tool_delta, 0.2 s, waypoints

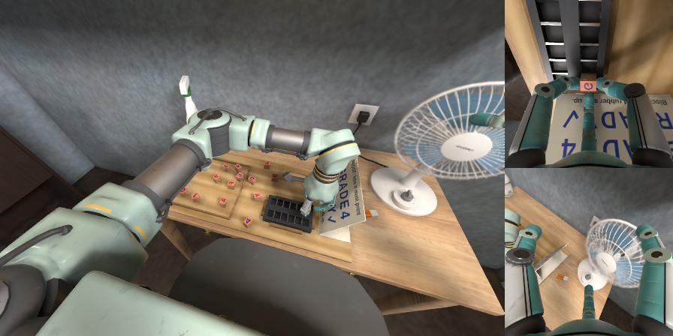R 418 159 238, -11 41 91, 99 15 6, 142, tips 0 -82 147, 71 41 147, -71 41 147. L 181 497 300, 0 100 0, -25 0 97, 22, tips 0 20 146, 18 -11 147, -14 -8 145. Base. Head 16 47. Camera 547, 0 73 68, 100 0 0

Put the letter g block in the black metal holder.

R500500500 L500500503500500500498i500500500m500500500 B500500500
